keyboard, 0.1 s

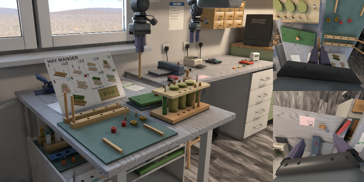R 427 211 1896, 0 100 0, -57 0 -82, 94. L 15 180 1227, 0 100 -1, -83 0 -56, 11. Base. Camera 1253, 0 30 95, 100 0 0

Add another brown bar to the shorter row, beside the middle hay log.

L> x11 B -3 -6 0.9
